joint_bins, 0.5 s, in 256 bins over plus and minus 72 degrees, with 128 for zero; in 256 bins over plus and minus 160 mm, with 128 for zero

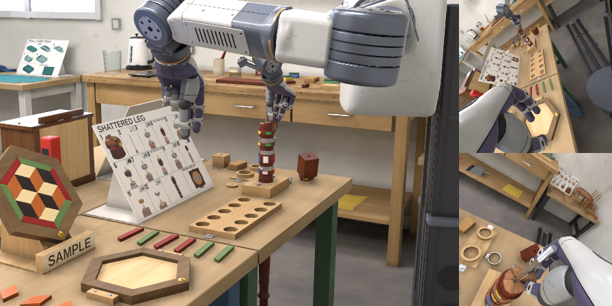R joints 31 97 -59 115 55 -90 150, 317 -595 229, 10 -9 -99, -48 -88 3, 8, tips 15 35 124, 24 58 126, 6 58 126, -10 42 56, -22 41 51. L joints 71 84 -65 111 -56 80 114, 400 331 370, 0 0 -100, 3 100 0, 31, tips 13 -24 124, 21 -74 125, 4 -67 125, -10 -42 57, -22 -41 51. Torso joints 818. Base. Camera 181 1407 587, 13 -96 -23, -99 -14 0

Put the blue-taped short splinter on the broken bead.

129 124 130 125 128 123 125 0 128 127 129 128 128 128 128 128 127 128 128 128 128 128 128 128 128 128 128 128 128 128 83 128 128 128 128 128 128 128 128 128 128 128 128 128 128 128 128 128 128 128
